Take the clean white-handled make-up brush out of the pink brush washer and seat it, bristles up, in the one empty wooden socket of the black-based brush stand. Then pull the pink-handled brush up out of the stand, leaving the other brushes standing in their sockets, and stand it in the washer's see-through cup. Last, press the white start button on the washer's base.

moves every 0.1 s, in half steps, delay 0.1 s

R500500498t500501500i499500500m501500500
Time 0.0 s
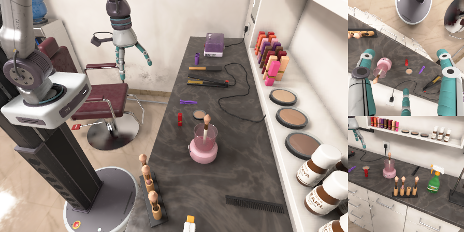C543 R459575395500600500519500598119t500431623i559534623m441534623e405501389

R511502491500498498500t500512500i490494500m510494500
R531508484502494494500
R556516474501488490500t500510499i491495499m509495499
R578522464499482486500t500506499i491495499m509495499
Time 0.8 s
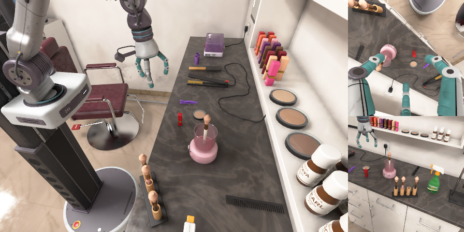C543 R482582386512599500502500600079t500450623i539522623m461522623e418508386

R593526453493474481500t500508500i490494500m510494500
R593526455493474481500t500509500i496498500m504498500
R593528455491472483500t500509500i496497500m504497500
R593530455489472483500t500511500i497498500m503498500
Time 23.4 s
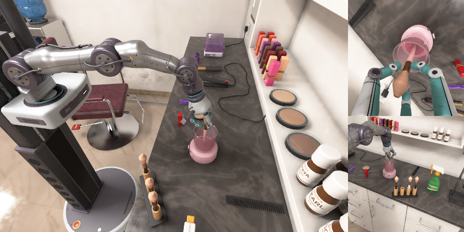C543 R525622369531595496463516592022t500483623i515509623m485509623e450558378

Rt500487500i511507500m489506500
hold
Rt500490500
hold
hold
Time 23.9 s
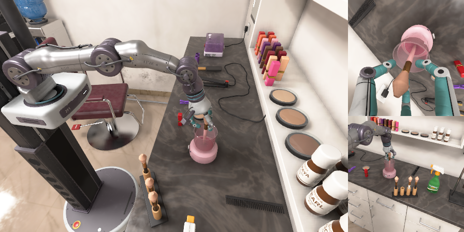C543 R525622369531595496463516592044t500471623i525514623m475514623e450558378

hold
R496484498
R490460499
R486434501
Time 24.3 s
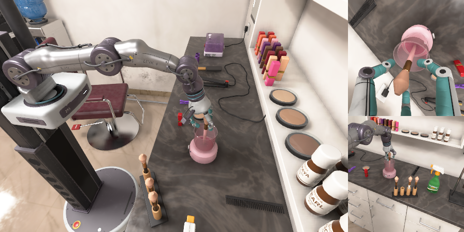C543 R525621369531595496463516592047t500470623i526515623m474515623e450558378

R480416501
R476418502502506500500
R470438502506516500500
R466466503510526497500
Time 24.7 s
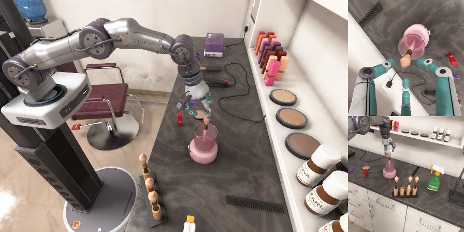C543 R521605370532595496466515593047t500470623i526515623m474515623e447545378

R464488505512534495500
R464502505514536493500
R464506505514536495500
R464506505514536495500
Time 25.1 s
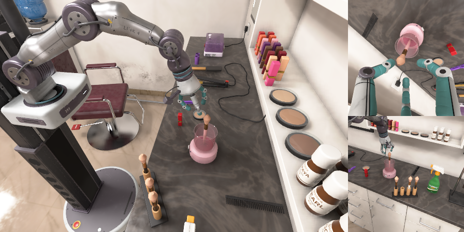C543 R515603371535594496488509599047t500470623i526515623m474515623e441533379

R464506505514538495500
R464506505516538495500
R464504505516538495500
R464504505516536493500
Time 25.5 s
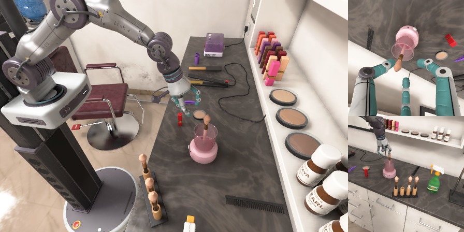C543 R508605372537593496515499599047t500470623i526515623m474515623e437526380

R464506505516536495500
R464508505516536495500
R466508505516536495500
R470512504516536495500
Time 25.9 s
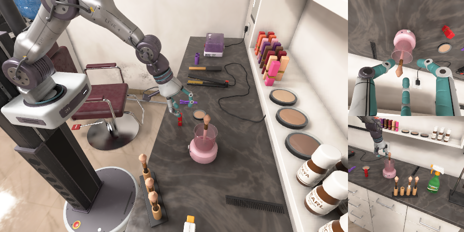C543 R502606374540592496539487591047t500470623i526515623m474515623e432521380

R474518504516536495500
R478526504518536495500
R482532501518536493500
R488540501518536493500
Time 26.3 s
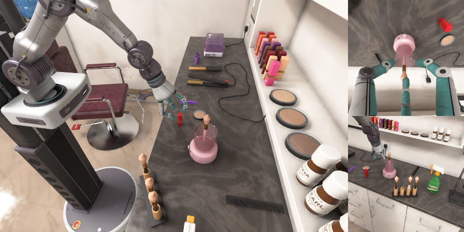C543 R497610375543590496560476577047t500470623i526515623m474515623e431519381

R492546499518534495500
R496552498518534495500
R498554498518534495500
R498556498518536493500
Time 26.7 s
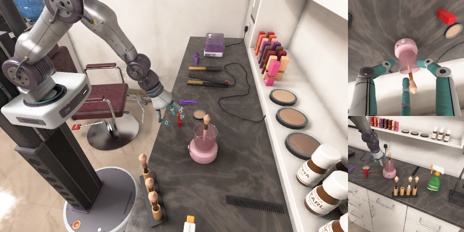C543 R496620375545589495575465556047t500470623i526515623m474515623e434522381

R498556498519536493500
R498556498520536495500
R498554498520534495500
R498554498520534495500
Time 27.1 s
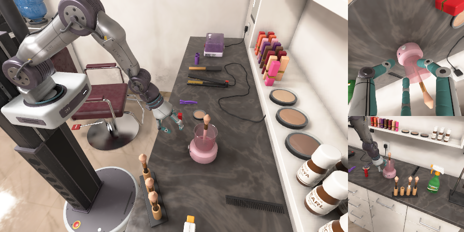C543 R496631375548588495584456531047t500470623i526515623m474515623e440530380

R496556498519534493500
R498556498519534493500
R498554498519534493500
R498550498520532495500
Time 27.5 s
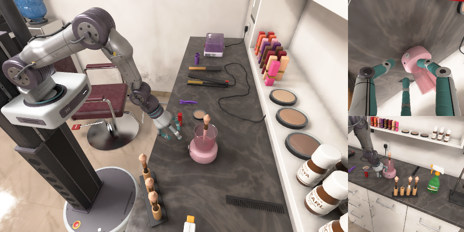C543 R496643375550586495586450504047t500470623i526515623m474515623e445539380

R498546498518528495500
R496534498512520495500
R496518498506510498500
hold
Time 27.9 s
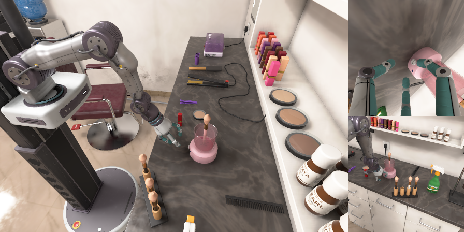C543 R496651375553585495583447484047t500470623i526515623m474515623e448547379

hold
hold
Rt500503501i499500501m500500501
Rt500515502i496498504m505497502
Rt500533500i492496506m509495507
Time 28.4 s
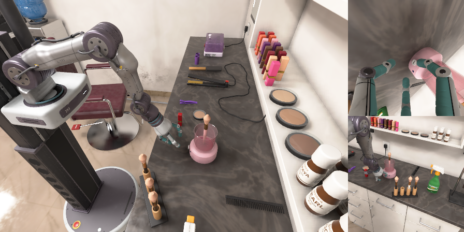C543 R496651375552585495584448483046t500471624i526515623m474515623e448548379

Rt500546491i489494506m510494506
Rt500542485i490494504m507496505
Rt500525487m508495501
Rt500511493
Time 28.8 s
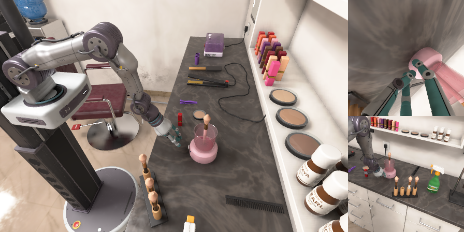C543 R496651375552585495584448484027t500520616i517510631m482511631e448548379

Rt500502499i497498499m505497499
Rt500496503i494496493m509495492
Rt500484510i496498480m504498479
Rt500478511i501501466m501500467
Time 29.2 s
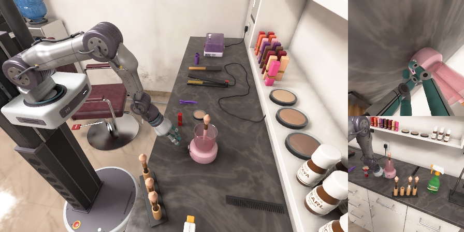C543 R496651375552585495584448484015t500523614i510506627m492504626e448548379

Rt500483507i505503470m492505469
Rt500482508i505503479
Ri501501491m499500489
Rt500494502i502501497m498501497
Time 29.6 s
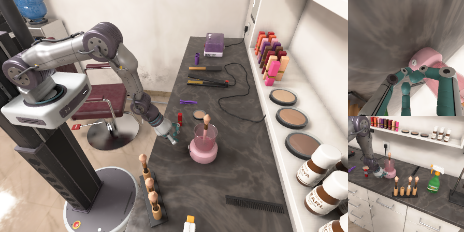C543 R496651375552585495584448484008t500504622i513507593m487507593e448548379

Ri501501498m499501498
R508506497
R526522494502502498500
R539532491
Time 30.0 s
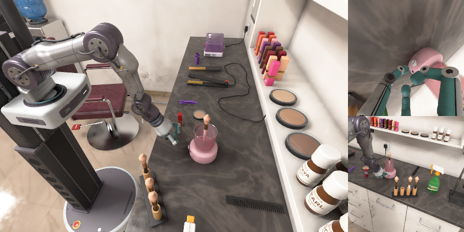C543 R497652375552585495584448483008t500500623i514508591m486508591e448548379

R543530491
R537518491
R521508492
R510502495
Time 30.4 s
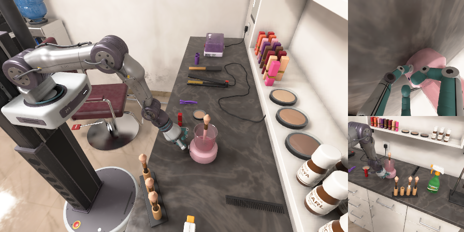C543 R505658373553585494583447482008t500500623i514508591m486508591e450557379

R506500496
R506500498
R506502496500500500500
hold
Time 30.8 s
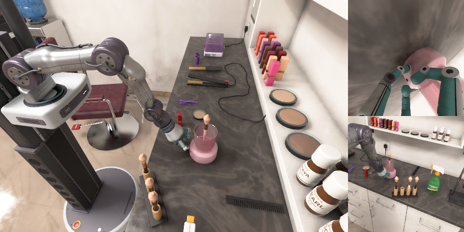C543 R507658373553585494583447482008t500500623i514508591m486508591e451558379

R502500498
R494498498
R484494501
R466484505
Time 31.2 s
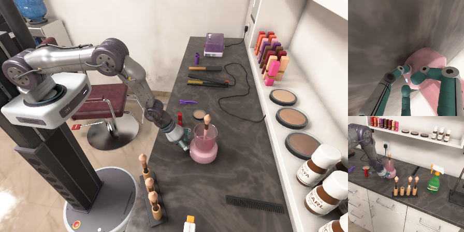C543 R507658373553585494583447483008t500500623i514508591m486508591e451559379

R444470508
R433450511
R433430511500498500500
R443420510
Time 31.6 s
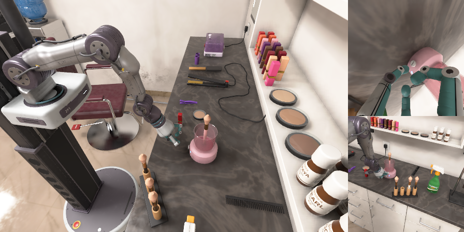C543 R497651375553585495583447483008t500500623i514508591m486508591e449550379

R454420507
R470440504
R486468499
hold
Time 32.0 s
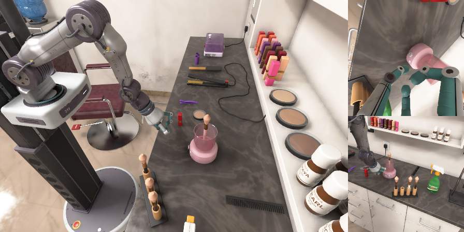C543 R489637376553585495583447483008t500500623i514508591m486508591e442534380

hold
hold
hold
hold
